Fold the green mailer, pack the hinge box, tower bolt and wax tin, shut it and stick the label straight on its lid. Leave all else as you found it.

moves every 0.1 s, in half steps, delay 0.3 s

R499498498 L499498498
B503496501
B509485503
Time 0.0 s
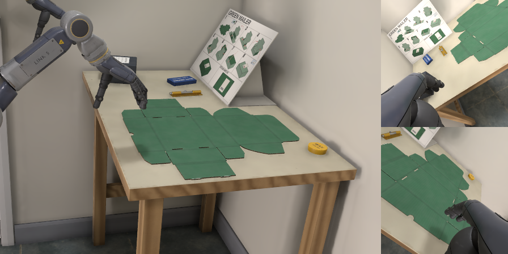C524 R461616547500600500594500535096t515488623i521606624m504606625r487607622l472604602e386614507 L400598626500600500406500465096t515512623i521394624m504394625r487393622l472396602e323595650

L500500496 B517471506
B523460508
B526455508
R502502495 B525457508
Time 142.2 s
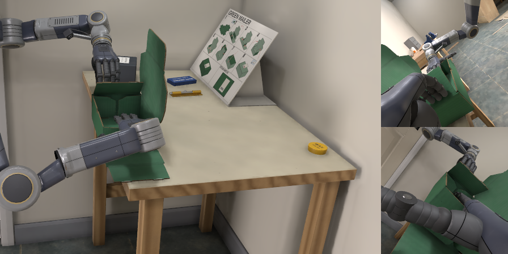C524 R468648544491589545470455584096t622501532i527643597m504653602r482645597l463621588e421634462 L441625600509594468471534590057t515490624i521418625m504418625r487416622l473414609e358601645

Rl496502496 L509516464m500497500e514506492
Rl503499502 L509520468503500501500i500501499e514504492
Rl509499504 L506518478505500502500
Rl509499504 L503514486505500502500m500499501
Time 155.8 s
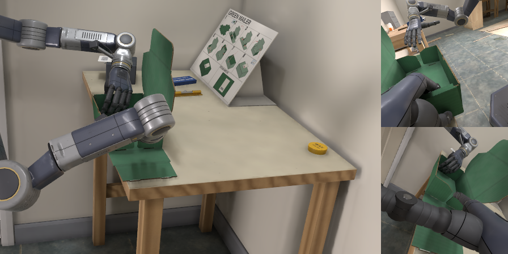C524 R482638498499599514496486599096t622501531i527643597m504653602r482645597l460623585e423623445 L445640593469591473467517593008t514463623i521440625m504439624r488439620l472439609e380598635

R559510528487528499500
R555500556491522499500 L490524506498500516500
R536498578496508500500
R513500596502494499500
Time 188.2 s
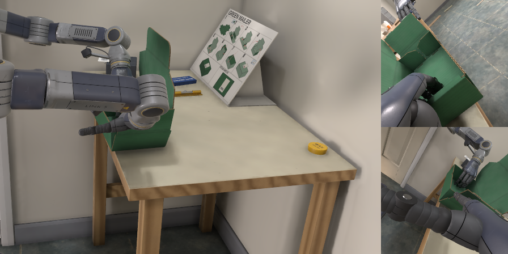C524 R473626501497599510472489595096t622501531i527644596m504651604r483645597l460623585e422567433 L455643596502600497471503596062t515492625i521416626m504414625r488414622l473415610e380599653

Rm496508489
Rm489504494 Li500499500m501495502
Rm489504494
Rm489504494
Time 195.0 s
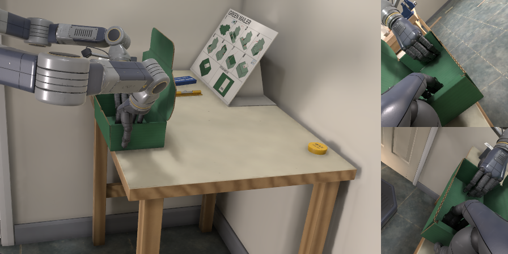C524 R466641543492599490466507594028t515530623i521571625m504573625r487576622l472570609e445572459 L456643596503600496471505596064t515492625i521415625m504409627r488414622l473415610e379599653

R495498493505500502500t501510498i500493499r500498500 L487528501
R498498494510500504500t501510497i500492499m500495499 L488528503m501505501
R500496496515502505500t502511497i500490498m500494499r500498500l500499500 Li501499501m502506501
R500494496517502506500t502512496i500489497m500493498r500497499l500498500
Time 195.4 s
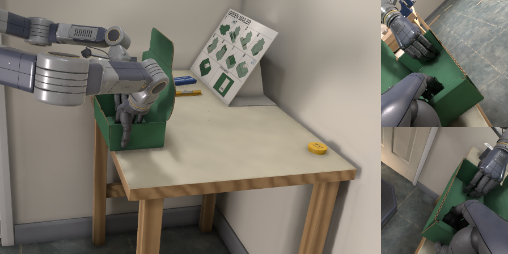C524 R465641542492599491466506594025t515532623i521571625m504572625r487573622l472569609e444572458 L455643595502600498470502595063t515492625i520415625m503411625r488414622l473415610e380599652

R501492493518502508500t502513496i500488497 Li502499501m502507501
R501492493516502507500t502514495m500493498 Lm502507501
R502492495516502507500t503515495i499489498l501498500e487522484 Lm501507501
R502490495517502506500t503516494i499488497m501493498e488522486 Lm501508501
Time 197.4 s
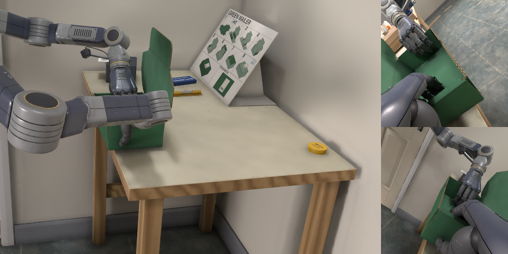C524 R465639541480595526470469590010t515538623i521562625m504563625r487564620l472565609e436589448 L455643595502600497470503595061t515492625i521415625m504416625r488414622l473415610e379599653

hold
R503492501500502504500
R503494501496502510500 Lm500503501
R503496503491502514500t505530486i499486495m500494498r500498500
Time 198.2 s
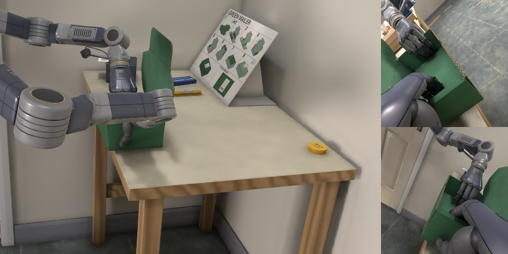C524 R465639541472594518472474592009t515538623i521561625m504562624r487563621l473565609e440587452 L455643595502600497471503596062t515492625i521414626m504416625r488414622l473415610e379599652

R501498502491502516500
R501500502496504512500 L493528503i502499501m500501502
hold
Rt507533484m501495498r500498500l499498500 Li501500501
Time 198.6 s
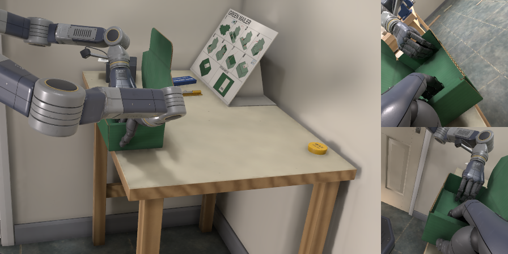C524 R465639541462592509473479594009t514537624i522560625m504561624r487563621l472564609e444585458 L455643595502600497471503596062t515492625i522413625m503416625r488414622l473415610e379599652

R502502499497502508500 Lm501500502
R503504501493500509500
R501506502489502511500 Li501501500
R501508502491502510500
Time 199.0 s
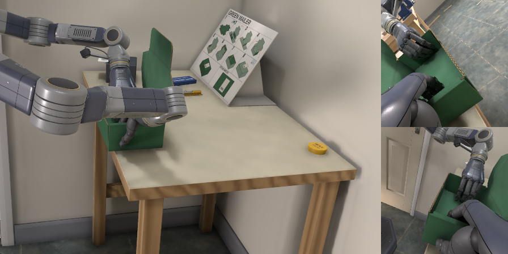C524 R465639541461592508473480594009t514537624i522560625m504561624r487562621l472564609e444585459 L455643595502600497471503596062t515492625i522413626m503416625r488414622l473415610e380599652

R500514500495500509500 Lm501499502
R500518500495502509500
R500522500 Li500502500
R500524500497502508500 Lm501498502
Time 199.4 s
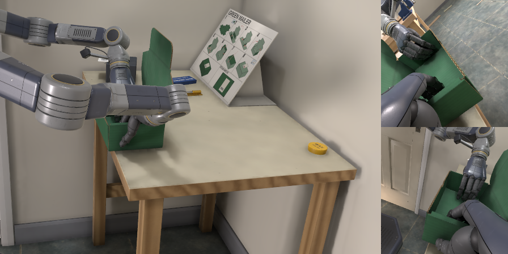C524 R465640541458591503472484595009t515537624i522560625m504561624r487562621l471563609e446584462 L455643595502600497471503596062t515492625i522413626m504416625r488414622l473415610e380599652

Rt504531484i498485493m500493497r501497499l501498500
R499524498 Lm502497502
hold
Li500503500
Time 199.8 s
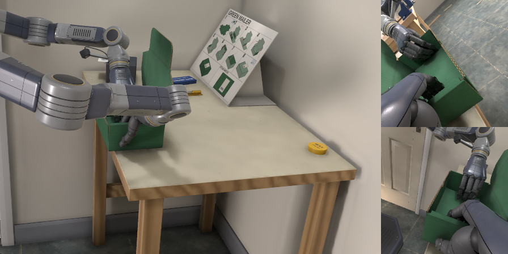C524 R465640541459591504472483594008t515537624i521560624m504561624r488562621l472563609e446584462 L455643595502600498470503595062t515492625i522413625m503416625r488414622l473414610e380599652

R500524500 Lm502497502
Lm502496502
R500522500 Li499504500
R498518501494502507500
R498512501493502505500
R498506501495502504500 Li499505501
R496502501497502503500 Lm503495503
R496498501499502503500
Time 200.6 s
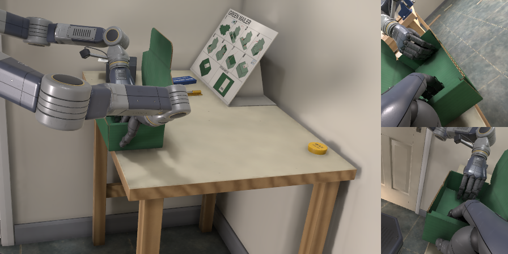C524 R465640541459591502472485595008t515537624i521560624m504561624r488562621l472562609e446584462 L455643595502600498471503596062t515492625i522413625m503416625r488414622l473414610e380599652

R496496501503502501500 Li499505500m503494502
R496494501507504501500t505530485i499487495m500495498r500499500l501499500 Li499505500
R498492501511506500500r500499500e491504484 Lm501495502
R500492500511506500500m500497499 Lm500497502l500498499
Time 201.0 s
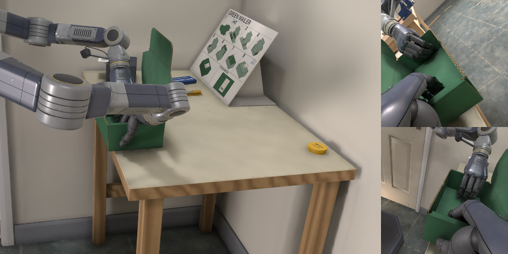C524 R465640541460592502472486595005t514538623i521557624m504558623r488560620l472562609e445584461 L455643595502600497471503596062t515492625i521414626m506414625r488414622l473414610e380599652

R501492502509506501500t505531485
R503492501508506499500i500489496r500499500 Lm500499502l499497499
Lm499500503l499496499
Ll499496499
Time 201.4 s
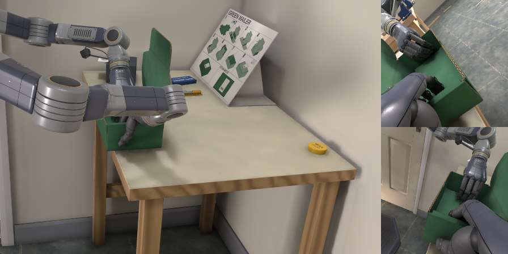C524 R464639541460592507473481594005t515538624i520557624m504558623r488559620l472562609e444584459 L455643595502600497471503596063t515492625i521415625m506412625r488414622l473415610e379599652

Rr500499500 Lm498501503
Lm498501502l500497499
Lm498501502l500498499
Rm500498499r500499500 Lm498501502
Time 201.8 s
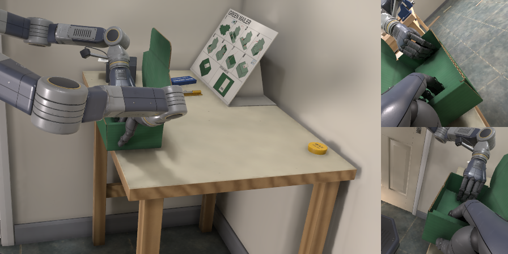C524 R464639541461592507472481594005t515538624i521557624m504558623r488558620l472562609e444584459 L455643594502600497471503596063t515492625i520415625m506412625r488414622l472412610e379599652

R503494501504506500500 Lm498502502
R503496501503506501500 Ll499498499
R503498503500506504500 Li501503500m498502502l499498499
R503502503498504505500r500498500 Lm498503502
R503504503496502506500 Li502503500m497503502
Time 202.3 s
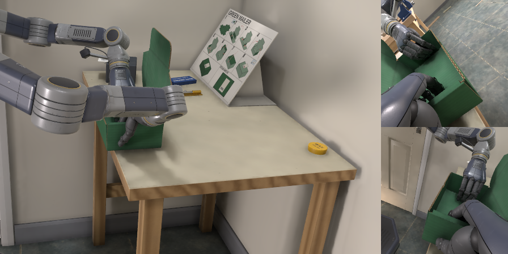C524 R464639541461592507472481594005t515538624i521557624m504558623r488558620l472562609e444584459 L454643594502600497472503596062t515492625i520415625m505413625r488414622l473413610e379599652

R503508503495504509500
R503514503497504508500i499488495r500497499l499499500 Li502501501
R503518501499504507500
R503522501497504508500 Lm499503502
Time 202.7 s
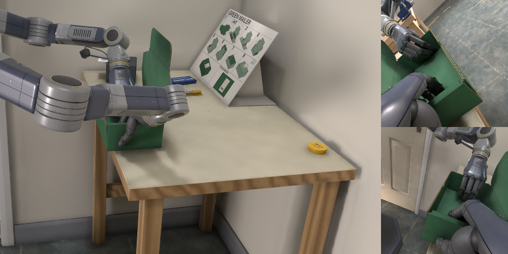C524 R465640541458591503472484595005t515538624i521557624m504558623r488558621l473561609e446584461 L454643594502600497472503596061t515492625i521417625m504413625r488414622l473415610e380599652

R503524501l499498500 Li501500500m499504502
Rt504530485i499487494m500496498l501498500 Li501499500
R501524502497504510500
Rl501498500
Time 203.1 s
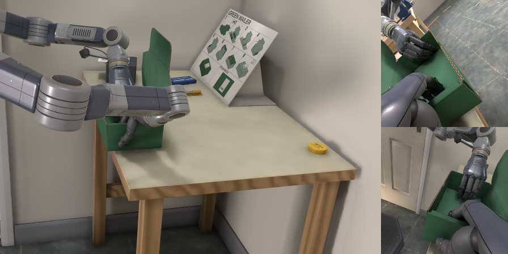C524 R465640541459591503472484595004t516539623i521557624m504558623r488557621l472561609e446584462 L454643594502600497472503596062t515492625i521417626m503413626r488414622l473415610e380599652

Rl500499500 Li501498500m500505502
hold
Rl500499500 Li501497500m500505501
R501522502497506508500 L499526509
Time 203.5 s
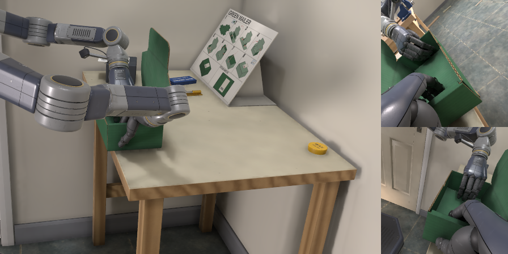C524 R465640541459591503472484594004t516538624i520557624m504558623r488557621l473559609e446585462 L454643594502600497472503596062t515492625i521417625m504413626r488414622l473415610e380599652

R500518500498506505500 L499524509m500506501
R499512498499506503500e493498488 L499518507i501497500
R497506499500508500500 L497514508i500497500
R497504499502508499500 L497512508i500497500m500507501
R497502499 L497512508i499500500m500508501
Li499501500
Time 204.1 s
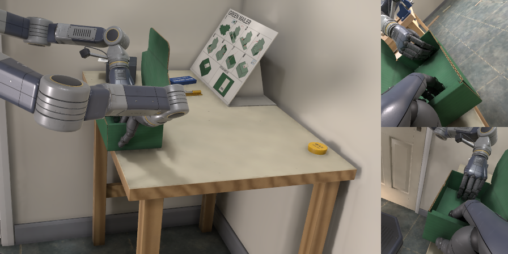C524 R465640541461592503472484595004t516538623i520557624m504558623r488557621l472559609e445583460 L454643594501600498472502596063t515492625i522415625m504413625r488414622l473415610e380599652

hold
Li500501500m500509501
Lm500509500
Re492516490
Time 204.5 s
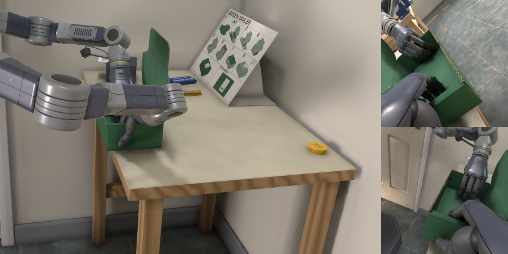C524 R465640541461592503473485595004t515539623i520557624m504558623r488558621l472559609e445583460 L454643594501600499472501596063t515492625i521414625m504413626r488414622l473415610e380599652

Re490536491 Lm500510500
Re486554493
Re481568495 L496512506
Re480568499
Rl502498499e481564506 Lm501504501
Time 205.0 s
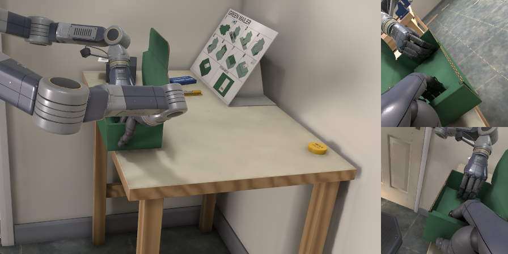C524 R464640541461592503473485595004t515539623i520557624m504558623r488558621l472559609e444589459 L454643595501600499472501596061t515492625i521414625m504416625r488414622l473415610e380598652

Re480562510 Li500501500m501502501
Re480560514 Lm501500501
Rl501499500e485544510 Lm500499501
Lm500498501
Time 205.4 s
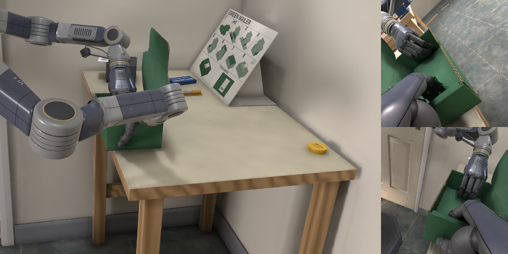C524 R464640541461592504473485595004t515539623i520558624m504558623r488558621l473559609e440602461 L454643595501600500472501596060t515492625i521414625m504420625r488414622l473415610e380598652

Li499502500m500498501
Lm501497501
Lm501496501
hold
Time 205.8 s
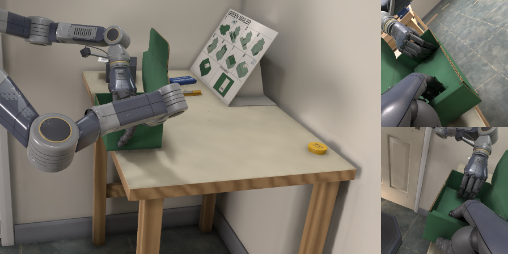C524 R464640541461592504473485595004t515539623i520558624m504558623r488558621l473560609e439607463 L454643595501600500471501596061t515492625i521413625m504419625r488414622l473414610e380598652

L496512501503500503500i499503500m501495501 B507500500
L496512501i499504500m500494501 B519501500
B532503500
Li500503500m500495501 B539503500
B540503500
B534502501
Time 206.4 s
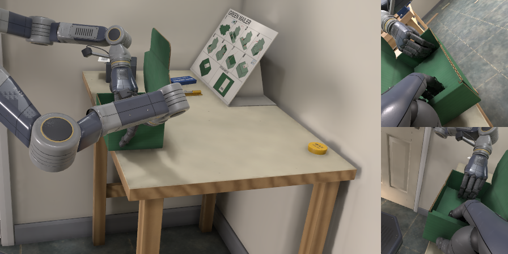C524 R468640542461592504473485595004t516539623i520558624m504558623r488558621l473559609e446607466 L458643597501600500471500596061t515492625i520414625m504416625r488414622l473414610e387599655

Lm499494502 B523502500
Li501503501 B509501500
Lm499493502
hold
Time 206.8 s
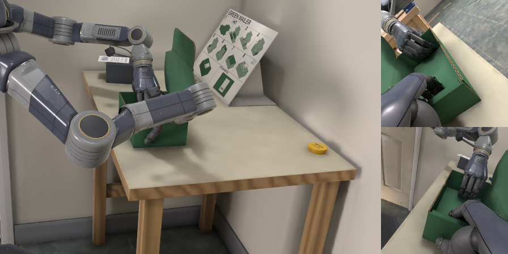C524 R484640550461592504473485595004t516539623i520557624m504558623r488558621l473559609e459607472 L474643604500600499471501596061t515492625i521415625m505416625r488414622l473414610e400598662

Ll500498499
R501502502
Li500501500l499497499
hold
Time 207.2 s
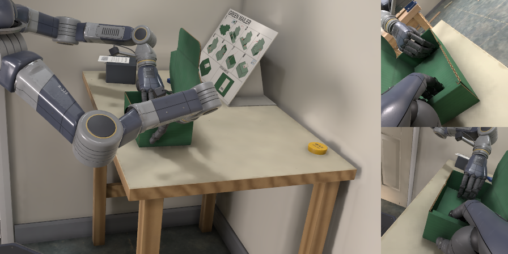C524 R485640550461592504474485595004t515539623i520558624m504558623r488558621l473559609e459607472 L475643605501600499471501596062t515492625i521416626m503414625r488414622l473414610e400598662

Rt504529486m501495498r500496499l500499500 Ll499496499
hold
hold
R500500500500500500500 L500500500500500500500i500501499l500497499
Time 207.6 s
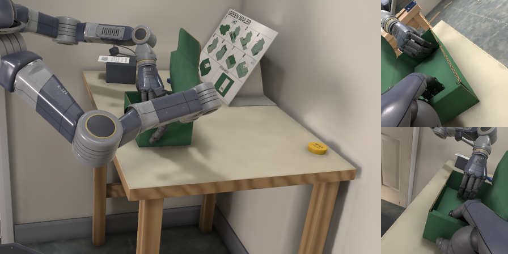C524 R485640550461592504474484595004t516539623i520558624m504558623r488558621l473559609e459607472 L475643605501600499471501596062t515492625i521416626m504414625r488414622l473414610e400598662

Li500500499m501496501
hold
Li500498500m501499500l499498499
Lm501500500
